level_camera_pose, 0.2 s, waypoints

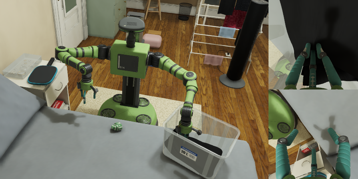R -261 1068 1341, -1 100 -9, -17 -9 -98, 90. L 395 1178 1097, 10 99 -7, -10 -6 -99, 20. Camera 1222, 4 58 81, 100 -6 0
R435767585499600491483491402090 L599794524510599493490494401020

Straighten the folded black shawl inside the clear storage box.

L599795524510599493490494401016
